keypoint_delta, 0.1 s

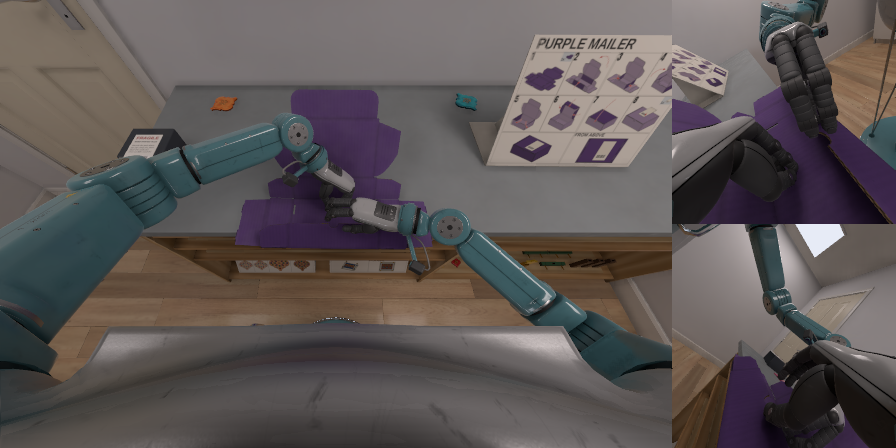R 8 456 236, -62 76 19, -72 -65 23, 38, tips 17 23 124, 21 76 125, 4 76 125. L -1 506 304, -9 97 -23, -99 -11 -4, 0, tips 14 -38 121, 22 -46 124, 4 -45 121. Base. Head 0 63. Camera 1281, 0 89 45, 100 0 0

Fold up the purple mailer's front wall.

R497506511509505497500502497t492498500i500500500m500500500 L497513499497500498497500498t502497499i500499501m499495504 B500500500
